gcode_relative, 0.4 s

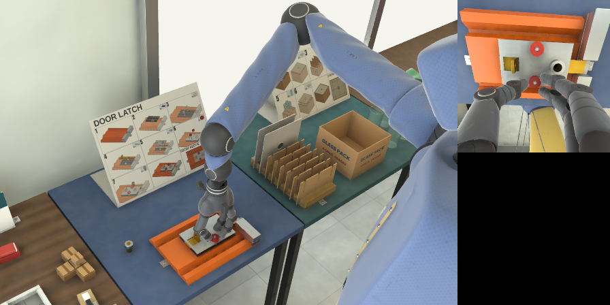R 610 -85 68, 0 -2 -100, -34 -94 2, 20, tips 0 -22 177, 15 21 178, -15 21 178. Base. Camera 73 862 1283, 37 -68 -64, -85 -52 7

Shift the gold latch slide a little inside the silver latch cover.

G91 G1 X0.3 Y1.3 Z10.9 A0.2 B0.0 C-12.8 S19.9
